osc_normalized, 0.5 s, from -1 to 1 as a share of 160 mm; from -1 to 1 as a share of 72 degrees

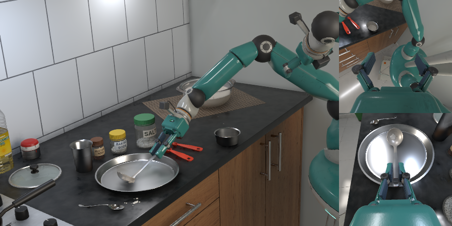R 714 -130 50, 65 54 -54, 64 -77 0, 14. L 315 65 345, -10 -80 -59, -95 -11 30, 96. Camera 826 1309 707, -10 -93 -34, -99 13 -6

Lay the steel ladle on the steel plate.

[-0.013, -0.012, -0.115, -0.010, 0.012, 0.001, 0.74, 0.000, 0.000, 0.000, 0.000, 0.000, 0.000, -1.00]
